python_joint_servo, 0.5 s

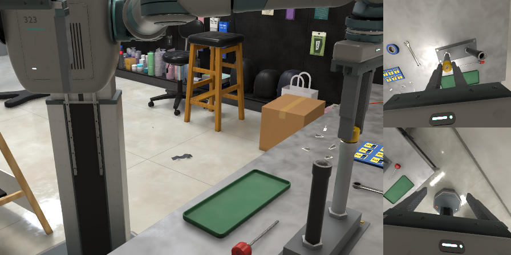R joints 113 2 -90 74 -68 97 -107, 596 91 326, 0 0 -100, 0 -100 0, 128. L joints 103 7 88 78 78 93 138, 546 657 221, 0 0 -100, 69 -72 0, 31. Torso joints 699. Camera 1237 353 506, -93 1 -37, 1 100 0
right.servo_j([1.980, 0.032, -1.577, 1.284, -1.181, 1.690, -1.868])
right.gripper.move(0.128)
left.servo_j([1.797, 0.117, 1.540, 1.362, 1.356, 1.617, 2.414])
left.gripper.move(0.031)
torso.move(0.699)

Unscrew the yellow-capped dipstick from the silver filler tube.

left.servo_j([1.798, 0.118, 1.541, 1.361, 1.354, 1.618, 2.402])
left.gripper.move(0.043)
